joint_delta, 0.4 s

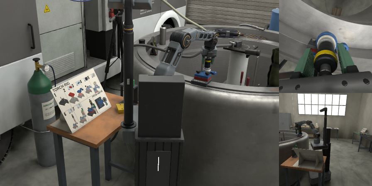R joints 43 29 75 6 70 -44, 469 -351 1164, 15 0 -99, -1 -100 0, 49. Torso joints 574. Base. Camera -1694 105 1949, 90 0 -43, 1 -100 1

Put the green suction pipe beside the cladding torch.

R500494462498544505500 B500500500
